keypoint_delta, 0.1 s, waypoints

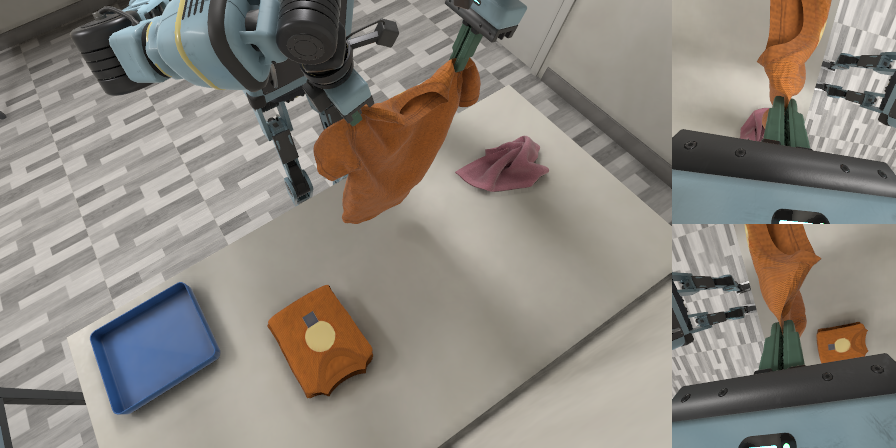R -7 501 433, 21 96 16, 53 3 -85, 2. L 175 502 539, -23 96 -14, -53 0 85, 3. Base. Camera 999, -6 90 43, 100 7 0

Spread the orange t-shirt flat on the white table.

R499500499503500497498500505 L499500499503499497498499505 B500500500
